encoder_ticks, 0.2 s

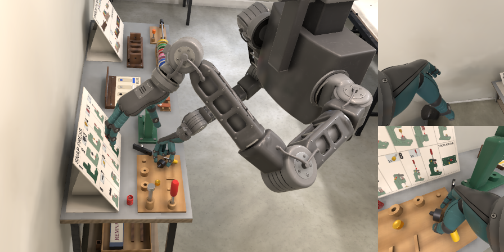R joints -33 10 -7 105 -17 -38 96, 343 -245 32, 35 45 -82, 51 -83 -24, 31, tips 15 15 124, 15 78 126, 7 44 74, -10 40 66. L joints 83 28 -48 87 51 -102 40, 634 160 642, 0 0 -100, -100 0 0, 96, tips 15 12 123, 21 -106 124, 4 -106 125, -13 -107 122. Torso joints 546. Base. Camera 911 862 1319, -39 -65 -65, -90 42 12
1672,2163,1972,3237,1852,1621,3142,31,15,15,124,15,78,126,7,44,74,-10,40,66,2997,2370,1498,3039,2626,888,2507,96,15,12,123,21,-106,124,4,-106,125,-13,-107,122,546,0,0,2048

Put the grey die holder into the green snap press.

1682,2173,1958,3223,1841,1623,3166,13,15,27,124,15,65,126,6,44,74,-10,40,66,2997,2370,1498,3039,2626,888,2507,96,15,12,123,21,-106,124,4,-106,125,-13,-107,122,546,0,0,2048
